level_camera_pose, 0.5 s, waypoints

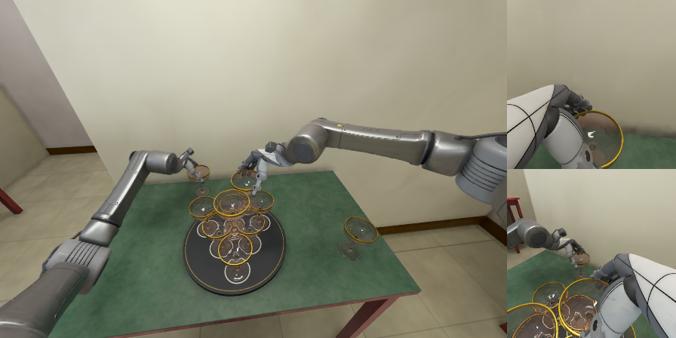R -20 398 472, -49 85 -18, -34 0 94, 89, tips 10 -1 134, 25 107 136, 7 101 136, -11 101 132. L -246 534 695, 48 83 28, 51 0 -86, 104, tips 9 10 133, 25 -113 134, 7 -113 136, -11 -114 132. Base. Camera 659, 0 60 80, 100 0 0
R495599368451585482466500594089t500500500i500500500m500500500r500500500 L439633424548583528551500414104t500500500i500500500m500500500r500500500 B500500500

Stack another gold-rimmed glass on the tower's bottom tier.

R495600368451585482466501594090t500499500i500501500m500501500 L439634424548583528551500414084t502489501i500512501m500511500r500511500
